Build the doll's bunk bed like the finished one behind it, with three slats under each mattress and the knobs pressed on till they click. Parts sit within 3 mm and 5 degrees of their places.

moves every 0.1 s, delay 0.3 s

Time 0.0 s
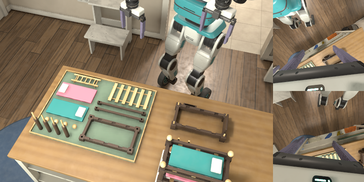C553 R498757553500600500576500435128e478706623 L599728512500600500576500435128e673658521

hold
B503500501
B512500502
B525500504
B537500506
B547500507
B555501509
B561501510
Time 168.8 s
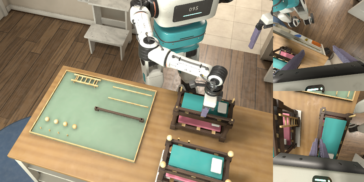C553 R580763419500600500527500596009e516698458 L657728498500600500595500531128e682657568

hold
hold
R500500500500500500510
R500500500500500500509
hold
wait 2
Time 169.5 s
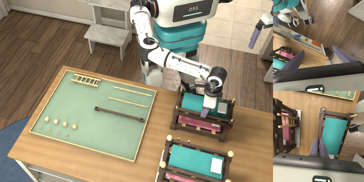C553 R580764419500600500527500596010e516699458 L657728498500600500595500531128e682657568

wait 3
R497487501
R492475502e491486501
R477471506e474481501
R462474511500500500506e458486501
R451483513e449493503
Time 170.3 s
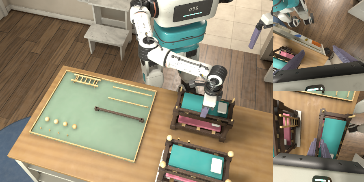C553 R579760419500600500527500596018e516698458 L657729498500600500595500531128e682657568

R447492514
R447501514
R448507514
R448513514
R449517514e455508519
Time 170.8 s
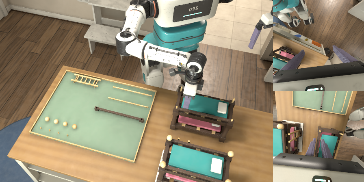C553 R556751425501600499527500596024e493692460 L657729498500600500595500531128e682657568

R450520513
R451521513
R452524513
R453526512
R454527512
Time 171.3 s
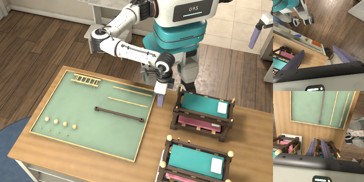C553 R529759432501600500527500596024e467697469 L657728498500600500595500531128e682657568

R455528512
R455530512500501501500
R456531511
R458533511
R461534511
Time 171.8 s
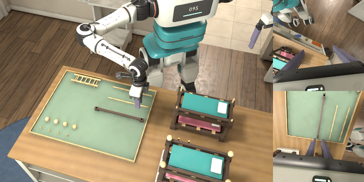C553 R506772438501600500527500596024e448704485 L657728498500600500595500531128e682657568

R467531509
R475526506
R485517503
R493510501
R498505500
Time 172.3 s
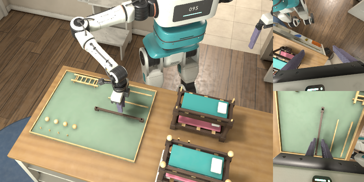C553 R483791444500600500528500596024e438707500 L657728498500600500595500531128e682657568

R500501500
hold
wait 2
R501507500
R501515501
R500517501
